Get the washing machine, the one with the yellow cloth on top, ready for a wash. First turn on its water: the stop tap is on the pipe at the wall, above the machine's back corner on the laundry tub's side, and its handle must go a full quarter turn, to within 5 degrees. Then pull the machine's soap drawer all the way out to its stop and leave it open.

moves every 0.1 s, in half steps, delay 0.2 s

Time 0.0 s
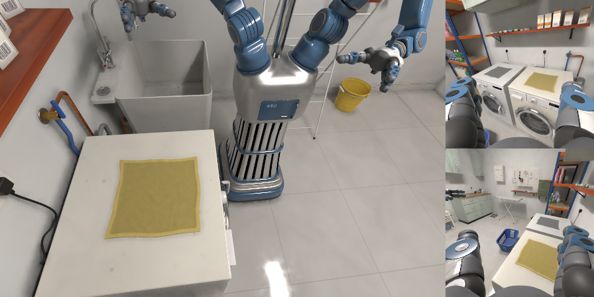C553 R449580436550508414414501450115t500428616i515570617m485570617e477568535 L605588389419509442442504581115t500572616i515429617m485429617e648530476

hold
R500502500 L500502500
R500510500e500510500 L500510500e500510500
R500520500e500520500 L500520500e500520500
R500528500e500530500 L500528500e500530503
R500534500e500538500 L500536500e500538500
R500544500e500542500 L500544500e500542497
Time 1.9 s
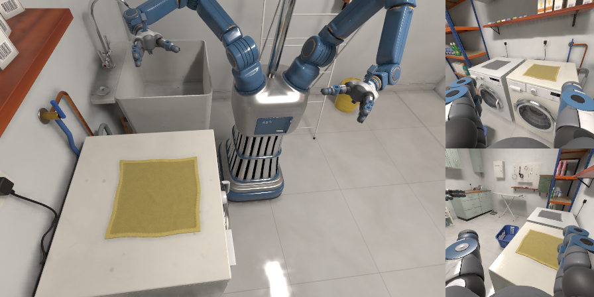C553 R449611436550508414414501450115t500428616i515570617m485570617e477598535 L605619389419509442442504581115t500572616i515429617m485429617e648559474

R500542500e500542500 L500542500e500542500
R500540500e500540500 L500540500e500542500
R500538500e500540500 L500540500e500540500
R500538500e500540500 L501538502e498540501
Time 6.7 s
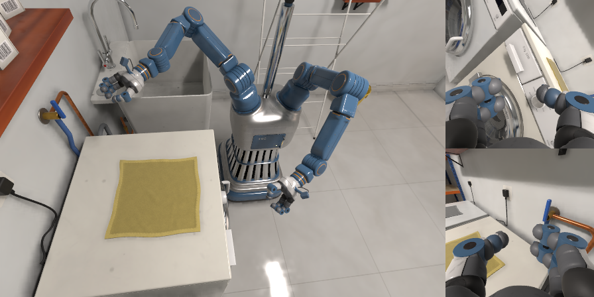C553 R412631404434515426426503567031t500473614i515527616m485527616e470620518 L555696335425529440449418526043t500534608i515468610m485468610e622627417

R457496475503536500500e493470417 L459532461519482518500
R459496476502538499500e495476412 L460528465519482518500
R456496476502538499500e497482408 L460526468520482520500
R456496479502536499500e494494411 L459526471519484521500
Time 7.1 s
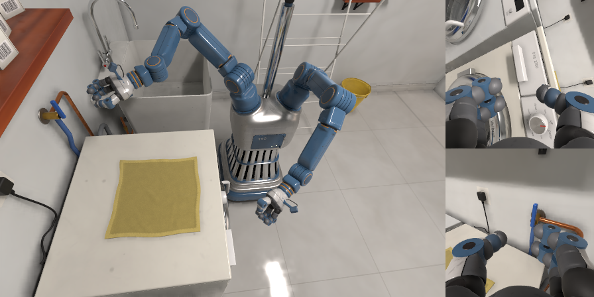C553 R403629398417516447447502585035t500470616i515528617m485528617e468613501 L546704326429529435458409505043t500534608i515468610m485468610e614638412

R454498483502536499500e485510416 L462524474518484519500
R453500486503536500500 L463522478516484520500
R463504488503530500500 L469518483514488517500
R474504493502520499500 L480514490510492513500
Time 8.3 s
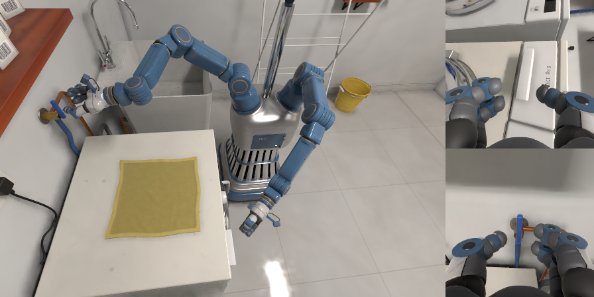C553 R385629391402517489489500599035t500471616i515528617m485528617e462618470 L532713317436528428484404477043t500534608i515468610m485468610e603655409

R469504496t500503501
R479504499t500502501i500498501m500498501
R486502498t500503501i500496501m500496501
R492500499t500504500i500496500m500496500 L500498500
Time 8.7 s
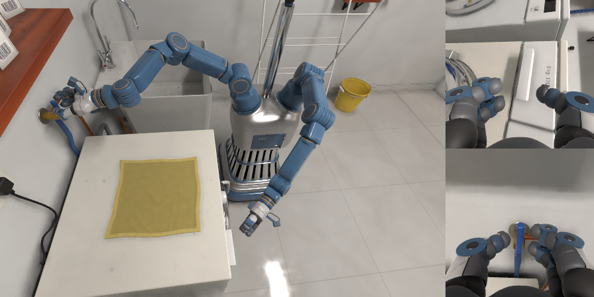C553 R376631389402518489489500599026t500475615i515524617m485524617e459624467 L532713317436528428484404477043t500534608i515468610m485468610e603655409

Rt500504500i500495500m500495500
Rt500505500i500495500m500495500
Rt500505500i500495500m500495500
Rt500505500i500495500m500495500
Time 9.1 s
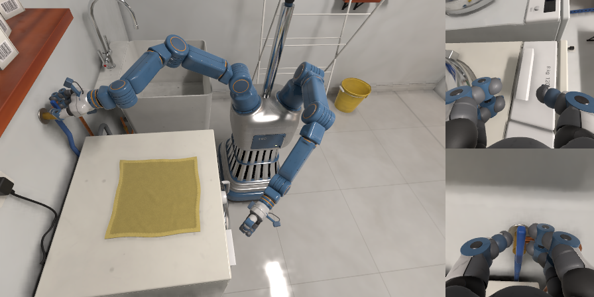C553 R374631389402517489489500599019t500479616i515520617m485520617e458625466 L532713317436528428484404477043t500534608i515468610m485468610e603655409

Rt500505500i500494501m500494501
R500500503494500499500t500505500i500499500m500499500
R499500506483500498500t500504497i500495497m500495497
R496500511472500497500t500512491i500489492m500489492
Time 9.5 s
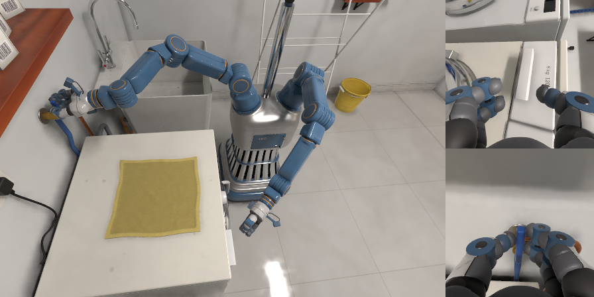C553 R374631389402517489489500599009t500484616i515516618m485516618e459625466 L532713317436528428484404477043t500534608i515468610m485468610e603655409

R497502515466500496500t500518485i500484489m500483488
R498502520462502497500t500520485i500487491m499483488
R499502521461502495500t500519486i499489493m498483489
R499504521461500495500
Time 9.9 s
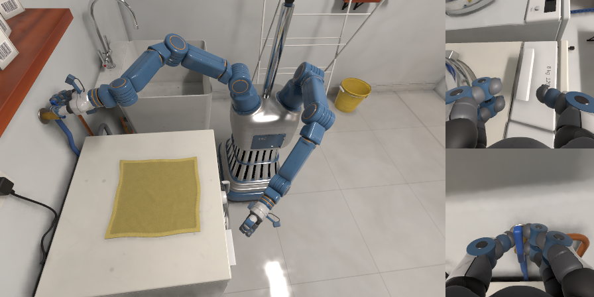C553 R374632390403517485488518598006t500484616i516511616m486515617e458625469 L532713317436528428484404477043t500534608i515468610m485468610e603655409

R499506521461500495500
R500508520461502495500e494508528
R499510518461502495500
R499510518461500495500
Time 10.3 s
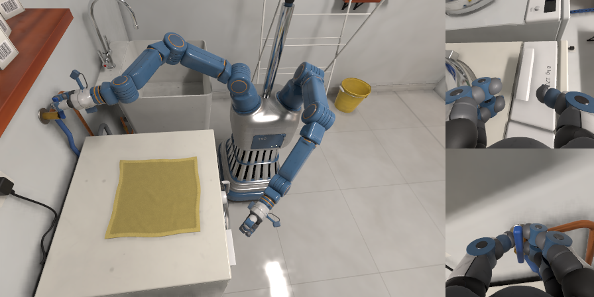C553 R374632393403515480489546588006t500484615i515511616m486515617e456627475 L532713317436528428484404477043t500534608i515468610m485468610e603655409

R501512517459500494500
R500514516459502494500
R500514516461502495500
R500516513461500495500i500490494
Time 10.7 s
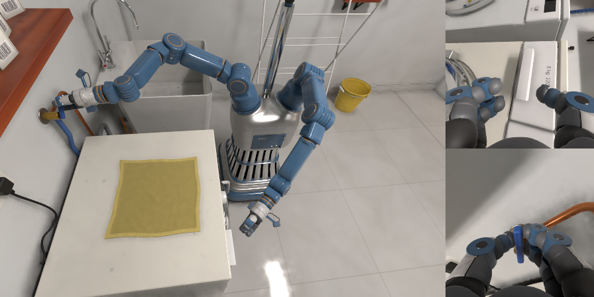C553 R373634396404512477492570571006t500484615i515511616m486515617e454631481 L532713317436528428484404477043t500534608i515468610m485468610e603655409

R500516513461500495500
R500518510461500495500
R500518510462500494500
R499518508462500494500
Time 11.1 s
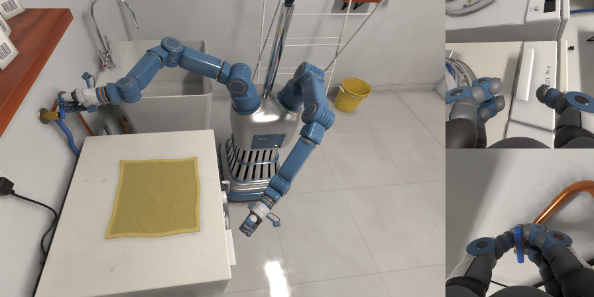C553 R373636398404508474494588548006t500484615i516512616m486515617e451638485 L532713317436528428484404477043t500534608i515468610m485468610e603655409

R501520507461500495500
R501520507461500495500
R501520504459500494500
R501520502459500494500
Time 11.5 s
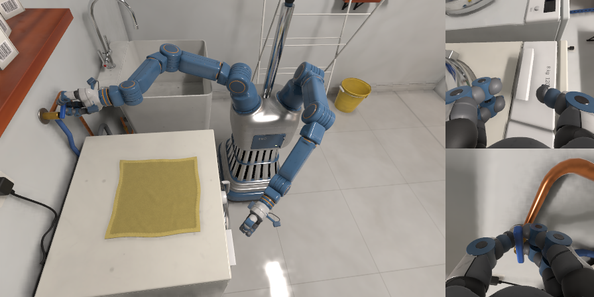C553 R373639399404503472497598521006t500484615i516511616m486514617e448646487 L532713317436528428484404477043t500534608i515468610m485468610e603655409

R501522502461500495500
R502520499466500496500
R502516499473500495500
R502516499482500496500t500519485i500492495m497483488
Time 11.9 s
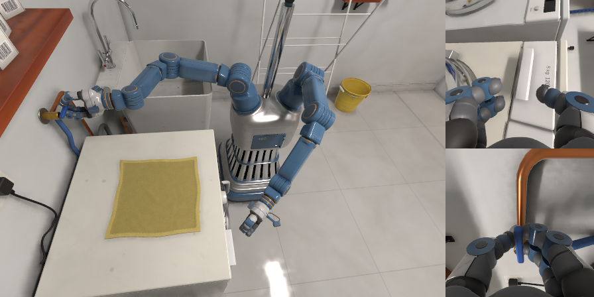C553 R373642399404498472500600491006t500484615i516511616m486515617e447657488 L532713317436528428484404477043t500534608i515468610m485468610e603655409

hold
Ri499494496m495482488
hold
hold
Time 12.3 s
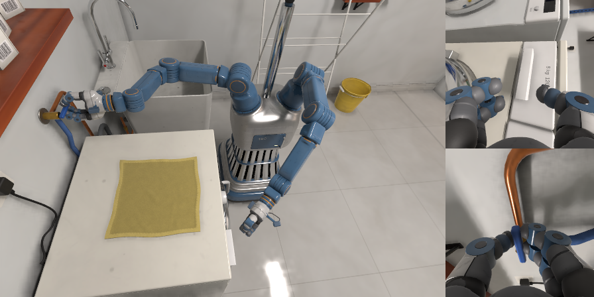C553 R373642399404495473501598478006t500483616i516509615m487515617e446661487 L532713317436528428484404477043t500534608i515468610m485468610e603655409

R500512500506500498500t500511494i499498499m498491495 L478504492
R501508502512500499500t500501500i500499500m500499500 L459506484
R501506502514500499500t500499500i500501500m500501500 L452506481
R498502501516500500500t500499500i500501500m500502500 L454502483
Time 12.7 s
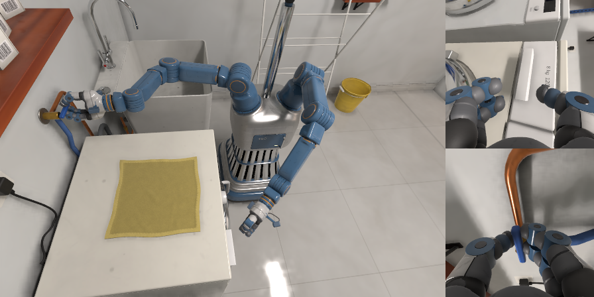C553 R373642399404496472501598481007t500483616i516510615m487515617e446660487 L530713316436528428484404477043t500534608i515468610m485468610e602657409

R498500501516500500500t500499499i500502499m500503500 L460500488
R501498502516500500500t500498499i500503499m500504500 L473500491t500497500i500503500m500503500
R510496503511500501500t500492499i500513501m499509500 L485500494t500494500i500506500m500506500
R521496507507500502500t500485499i499521501m499513500 L490500497
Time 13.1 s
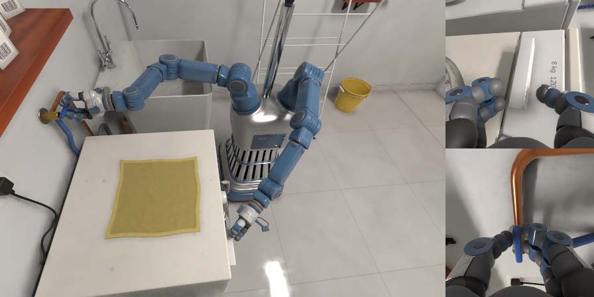C553 R373643399404498472501600492011t500480617i516512616m487516617e447657488 L520714313436528429484404477043t500534608i515468610m485468610e594667411

R538496513503500500500t500483500i499522501m499517500 Lt500494500i500506500m500506500
R555498518t500483500i499520501m499518500 Lt500494499i500506499m500506499
R572500520t500489500e506486531 Lt500494499i500506499m500506499
R583500524t500494500 Lt500495500i500506500m500506500
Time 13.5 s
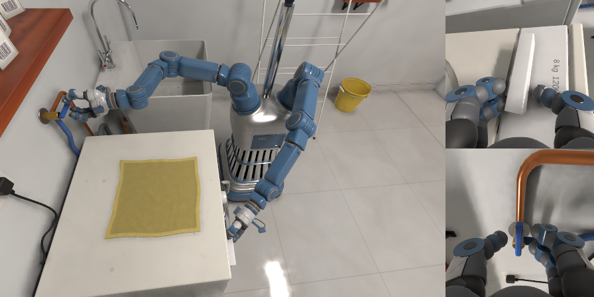C553 R378642401404499472500600498036t500469616i516527616m486527617e447655491 L518714312436528428484404477033t500528608i515473610m485473610e591671411

R584498526 Lt500495500i500505500m500505500
R577500524 Lt500495500i500501500m500505500
R563500519 Lt500495500i500499500m500506500
R545500513 Lt500499500
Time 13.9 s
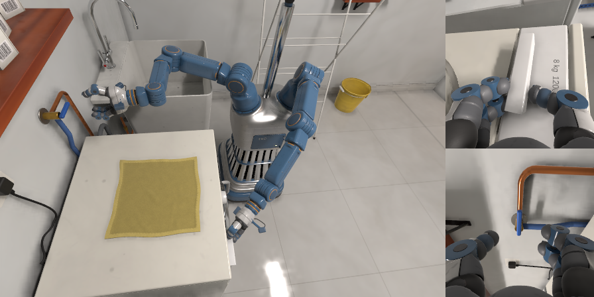C553 R395642406404499472500600498058t500458616i515539617m485539617e449652498 L518714312436528428484404477021t500522608i515479610m485479610e591671411

R523498507 Lt500501500m500506500
Lm500507501
R500500500 Lm500508502
Lm499508501
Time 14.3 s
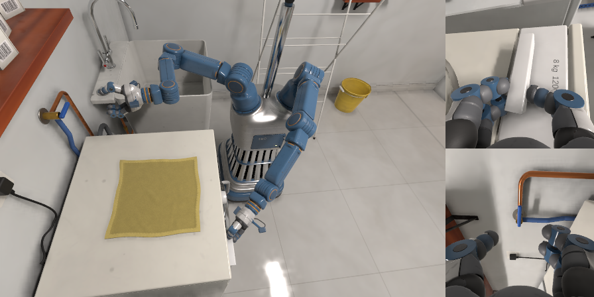C553 R406642409404499472500600498059t500458616i515540617m485540617e450651501 L518714312436528428484404477017t500520608i515478610m485483610e591671411

Lm499508499
Lt500496498i500503499m498504498
Lt500490494i500507496m498508494
Lt500485489i500511493m498512490
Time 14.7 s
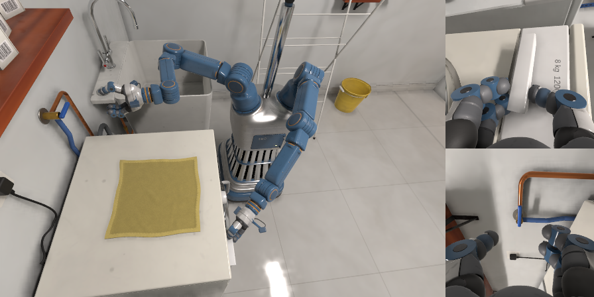C553 R406642409404499472500600498059t500458616i515540617m485540617e450651501 L518715312436528429483404477017t500522609i515478610m486488612e592671411

Lt500485488i500511493m499514489
L506496501t500486489m499515490
L514496502t500488491m499513493
L531496504m499513492
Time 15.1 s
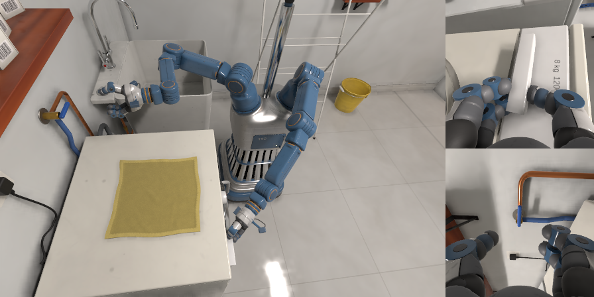C553 R406642409404499472500600498059t500458616i515540617m485540617e450651500 L518715312436528428483404477012t500519607i515480609m486488610e591671411

L553496506t500487489i500511492
L575496508t500487490m499513492
L593496511i500512492
L607496513
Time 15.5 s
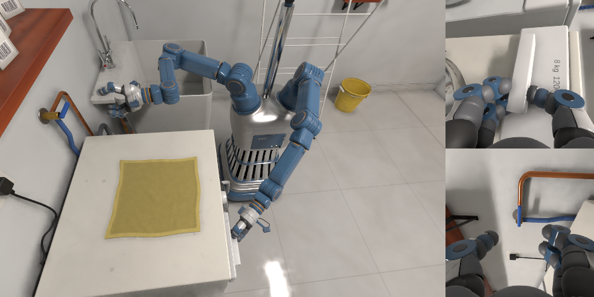C553 R406642409404499472500600498059t500458616i515540617m485540617e450651500 L524715312436528428484404478012t500519608i515480609m486489611e597666410

L610496513
L608496512
L603496511
L589496509
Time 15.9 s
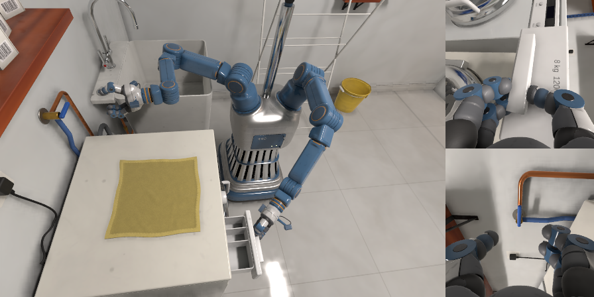C553 R406642409404499472500600498059t500458616i515540617m485540617e450651500 L545715315436528428484404478012t500519608i515481609m486489611e614656408

L570496508
L551496506
L534496504
L522496503
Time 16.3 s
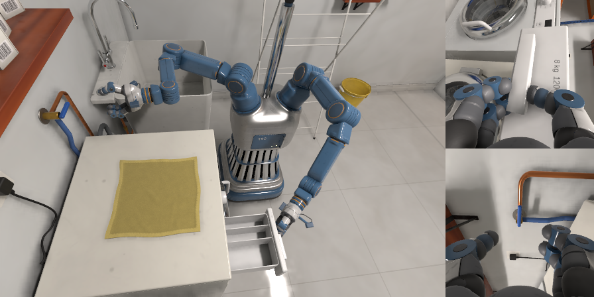C553 R406642409404499472500600498059t500458616i515540617m485540617e450651500 L565715317436528428484404478012t500519608i515481609m486489611e628651409

L518496504
L520496502
Lt500486489i500511492m499514490
hold
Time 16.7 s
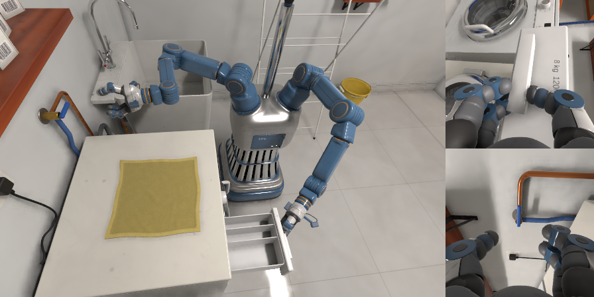C553 R405642409404500472500600498059t500458616i515540617m485540617e450651500 L568715317435527429484404478012t500519608i515481610m485489611e630651410

hold
L518498504t500493495i500506496m500508495
L518500504t500501500i501500500m500501500
Li500499500m500499498
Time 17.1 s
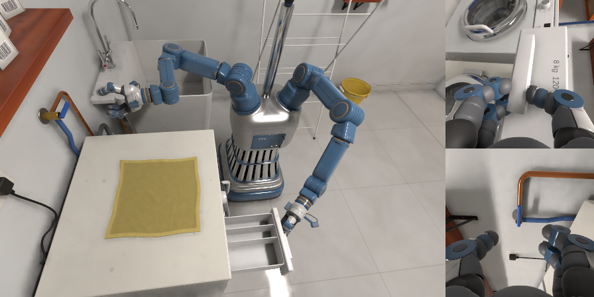C553 R405642409404500472500600498059t500458616i515540617m485540617e450651500 L568715317435527428484404478012t500519607i514481610m485488611e630651410

L515502503t500502500i500498500m501498498
L512506503t500502500i500497500m502498498
Lt500503500i500497500m502498498
L512510506t500508500i500492499m503488498
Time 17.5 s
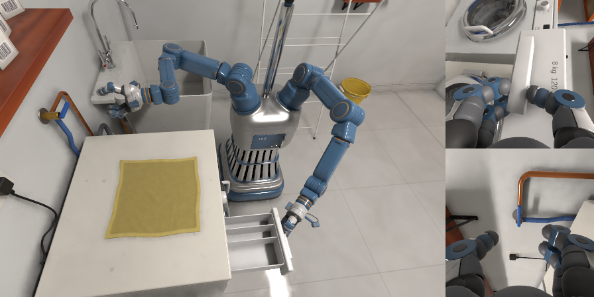C553 R405642409404500472500600498059t500458616i515540617m485540617e450651500 L569714317436526428485404478015t500520608i514479610m482485613e631651410

Lt500513500i501488499m503483496
L508510504t500512500m503480495
L502506503m503486496
L507504505i500497500m501494500
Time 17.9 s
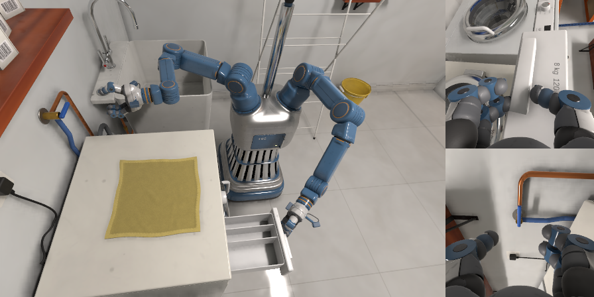C553 R406642409404500472500600498059t500458616i515540617m485540617e450651500 L570715317436527428484404478030t500527608i515473610m483476611e631651410

L515502509t500503500i500498500
L532498518t500506503i500495503m500497504
L549492530
L563486545i500496502
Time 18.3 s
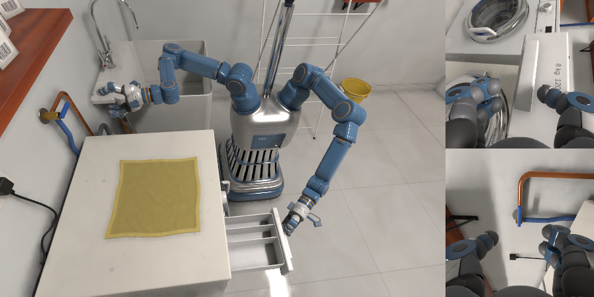C553 R406642409404499472500600498059t500458616i515540617m485540617e450651500 L572716318436528428484404477047t500535608i515467609m485464609e633651410

L567484557
L559484553
L543484542
L523490523
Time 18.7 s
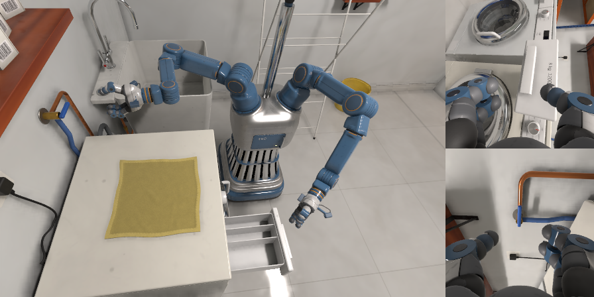C553 R406642409404499472500600498059t500458616i515540617m485540617e450651500 L585714328436528428484404478056t500540611i515462612m485462612e643643415

L506496508
hold
L500500500
hold
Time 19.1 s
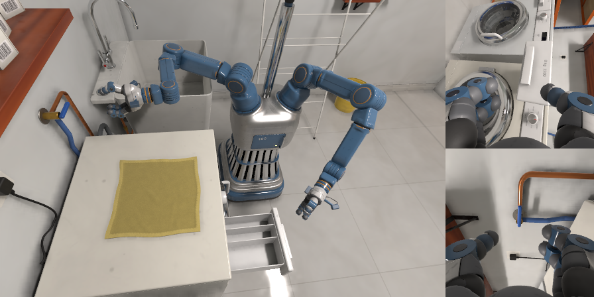C553 R406642409404499472500600498059t500458616i515540617m485540617e450651500 L591712333436528428484404477056t500540611i515462612m485461612e648638419

hold
hold
hold
hold
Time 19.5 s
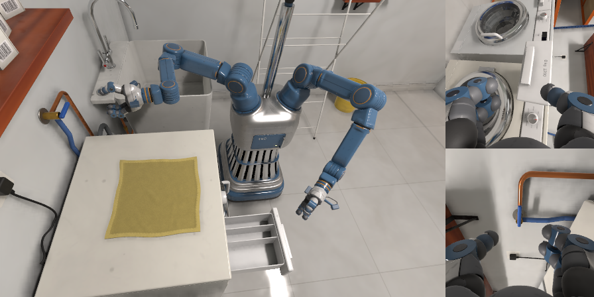C553 R406642409404499472500600498059t500458616i515540617m485540617e450651500 L591712333436528428484404477056t500540611i515462612m485461612e648639418

hold
hold
hold
hold
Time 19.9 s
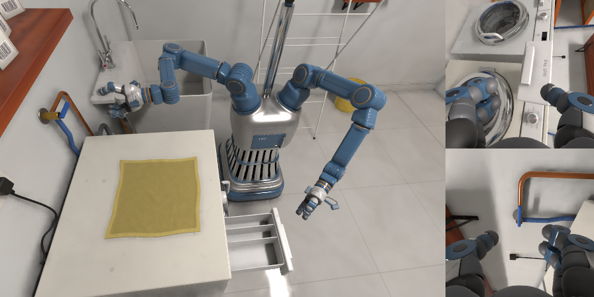C553 R406642409404499472500600498059t500458616i515540617m485540617e450651500 L591712333436528428484404477056t500540611i515462612m485461612e648639418

hold
hold
hold
hold
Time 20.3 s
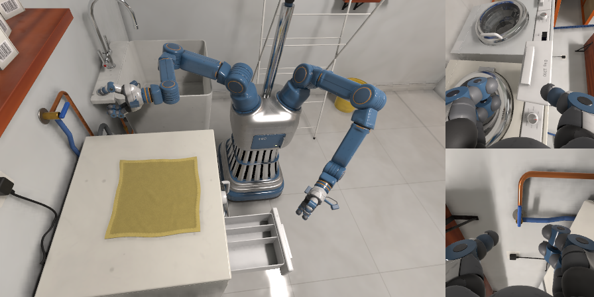C553 R406642409404499472500600498059t500458616i515540617m485540617e450651500 L591712333436528428484404477056t500540611i515462612m485461612e648639418

hold
hold
hold
hold
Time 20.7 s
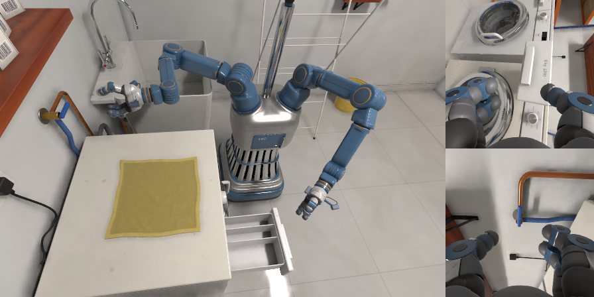C553 R406642409404499472500600498059t500458616i515540617m485540617e450651500 L591712333436528428484404477056t500540611i515462612m485461612e648639418

done
